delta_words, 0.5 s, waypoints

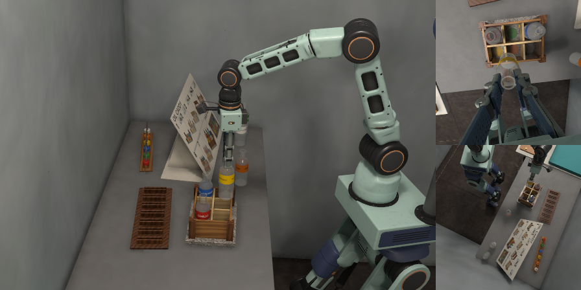R 60 831 1309, 1 100 1, -11 -1 99, 22. Base. Camera 1110, 2 51 86, 100 -4 0

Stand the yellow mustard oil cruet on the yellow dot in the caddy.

R left 12 down 28 near 34 tipaway 0 close 22
